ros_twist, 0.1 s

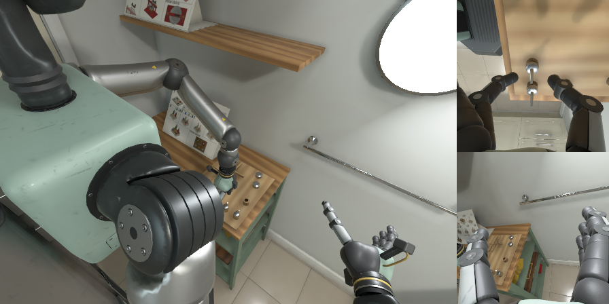R 409 -464 392, 91 35 -21, 30 -92 -25, 126, tips 0 -75 145, 23 74 147, 0 74 147, -23 74 147. L 416 -49 98, -2 2 -100, 100 -2 -2, 42, tips 0 31 145, 23 -103 129, 0 -29 146, -23 -102 129. Base. Camera 4 -382 851, 58 45 -68, 64 -76 4

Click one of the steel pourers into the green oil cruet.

right_twist: {linear: {x: 0.000, y: 0.000, z: 0.000}, angular: {x: 0.00, y: 0.00, z: 0.00}}
right_gripper: {position: 0.126}
right_thumb: {thumb_x: 0.000, thumb_y: 0.000, thumb_z: 0.000}
right_index: {index_x: 0.000, index_y: 0.000, index_z: 0.000}
right_middle: {middle_x: 0.000, middle_y: 0.000, middle_z: 0.000}
right_ring: {ring_x: 0.000, ring_y: 0.000, ring_z: 0.000}
left_twist: {linear: {x: -0.001, y: -0.028, z: -0.007}, angular: {x: -0.01, y: 0.02, z: -0.04}}
left_gripper: {position: 0.042}
left_thumb: {thumb_x: 0.000, thumb_y: 0.000, thumb_z: 0.000}
left_index: {index_x: 0.000, index_y: 0.000, index_z: 0.000}
left_middle: {middle_x: 0.000, middle_y: 0.000, middle_z: 0.000}
left_ring: {ring_x: 0.000, ring_y: 0.000, ring_z: 0.000}
cmd_vel: {linear: {x: 0.000, y: 0.000}, angular: {z: 0.00}}
